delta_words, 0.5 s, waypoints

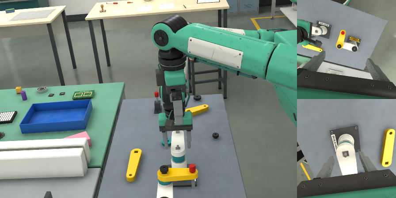R 27 756 1058, 1 100 0, -100 1 6, 67. L 25 489 850, 0 100 0, 5 0 -100, 110. Base. Camera 888, -5 47 88, 100 10 0

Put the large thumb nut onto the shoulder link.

R right 6 up 89 away 19 ccw 2 L right 0 tipaway 0 B500500500
